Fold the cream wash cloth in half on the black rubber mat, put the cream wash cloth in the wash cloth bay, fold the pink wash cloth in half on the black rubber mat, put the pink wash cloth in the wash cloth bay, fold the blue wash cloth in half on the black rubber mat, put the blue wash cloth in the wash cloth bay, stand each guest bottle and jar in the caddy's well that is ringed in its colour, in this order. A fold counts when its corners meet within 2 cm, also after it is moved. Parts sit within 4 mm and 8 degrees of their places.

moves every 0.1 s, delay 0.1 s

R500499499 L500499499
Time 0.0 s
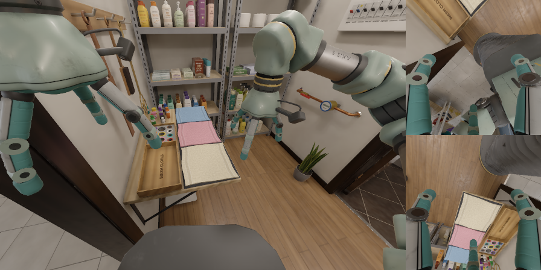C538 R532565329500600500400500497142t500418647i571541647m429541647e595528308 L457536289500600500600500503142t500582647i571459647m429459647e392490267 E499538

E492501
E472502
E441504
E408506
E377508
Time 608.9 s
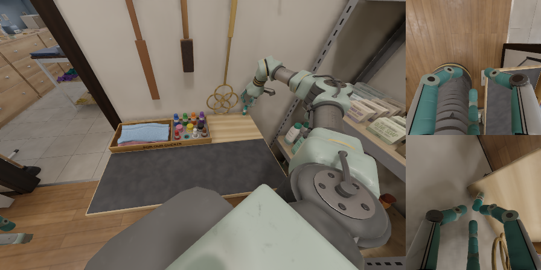C546 R569612427496595532420516443028t500478647i519511646m481511646e593554340 L386600260489598514442482580048t500532647i527484647m472484647e367529188 E464546

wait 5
R499498499
hold
hold
R499500499
R499503499
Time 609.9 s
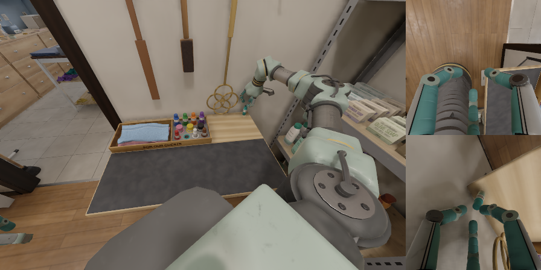C546 R568612427496595532420517443028t500478647i519511646m481511646e592554341 L386600260489598514442482580048t500532647i527484647m472484647e367529188 E464546

R499506500
R500507499
R500509499
R500510498
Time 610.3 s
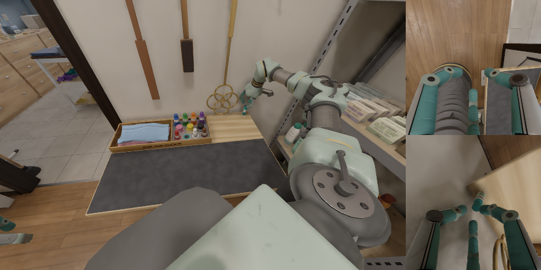C546 R568614427496595532420517443028t500478647i519511646m481511646e592555341 L386600260489598514442482580048t500532647i527484647m472484647e367529188 E464546

R500512499
R500512499
R500511499
R500509498
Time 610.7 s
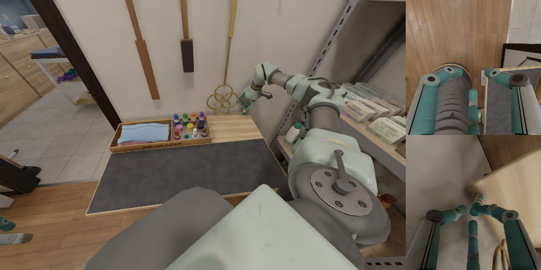C546 R568618427496595532420516443028t500478647i519511646m481511646e592556341 L386600260489598514442482580048t500532647i527484647m472484647e366529188 E464546

R500505498
hold
hold
Rt500505500i497498500m503499500
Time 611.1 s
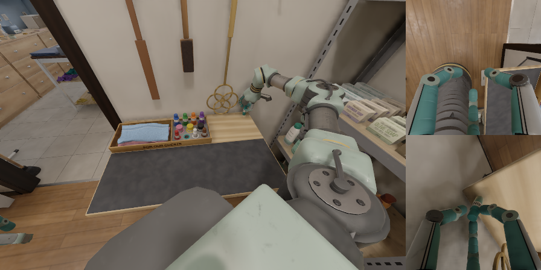C546 R568620427496595532420517443028t500478647i519511646m481511646e592557341 L386600260489598514442482580048t500532647i527484647m472484647e367529188 E464546

Ri496498500m504498500
Rt500505500i496498500m504498500
Rt500505500i496498500m504498500
Rt500505500i496498500m504498500
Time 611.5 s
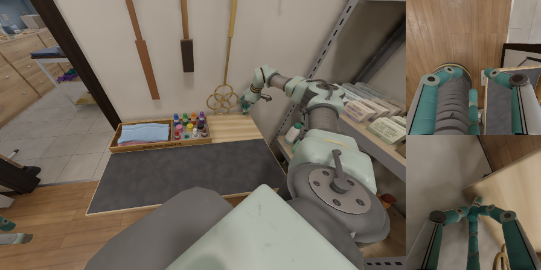C546 R568620427496595532420517443020t500483647i516509647m484509646e592557341 L386600260489598514442482580048t500532647i527484647m472484647e367529188 E464546

Rt500501500i499500500m504498500
Rt500502499i497498499m502499499
Rt500506497i493496496m506496496
Rt500508496i491495495m507496495
